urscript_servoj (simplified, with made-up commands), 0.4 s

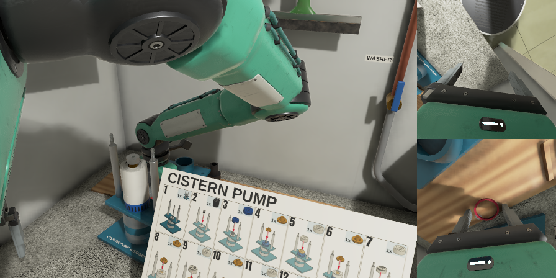R joints 48 45 -81 75 66 -62 -82, 574 -358 809, 0 0 -100, -90 -43 0, 73. L joints 13 10 -54 116 18 -115 61, 347 3 942, 0 0 -100, 0 100 0, 110. Torso joints 836. Base. Camera -203 -198 1402, 83 -32 -46, -36 -93 0
right: servoj([0.8349, 0.7878, -1.4149, 1.3072, 1.1439, -1.0854, -1.4319])
right: rq_move(86)
left: servoj([0.2336, 0.1701, -0.9506, 2.0261, 0.3175, -2.0070, 1.0687])
left: rq_move(0)
set_torso([0.836])
set_base([0.000, 0.000, 0.0000])

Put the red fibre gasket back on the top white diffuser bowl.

right: servoj([0.8318, 0.7852, -1.4164, 1.3041, 1.1333, -1.0783, -1.4264])
right: rq_move(130)
left: servoj([0.2347, 0.1690, -0.9502, 2.0240, 0.3182, -2.0071, 1.0682])
